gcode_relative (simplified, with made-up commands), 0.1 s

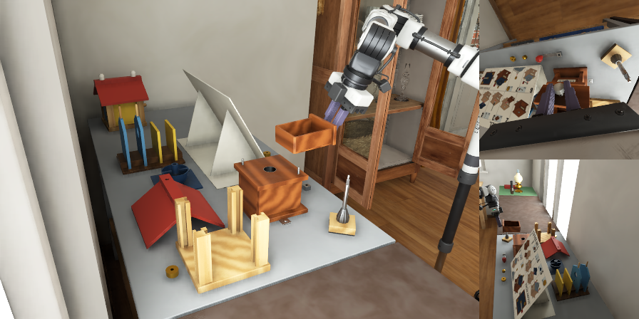R 734 -24 973, 26 -27 -93, -21 92 -32, 19. Base. Camera 1151 784 1288, -20 -88 -42, -97 22 0

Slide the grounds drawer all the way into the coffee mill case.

G91 G1 X-19.6 Y-11.9 Z-13.5 A-0.6 B0.9 C0.3 S0.4
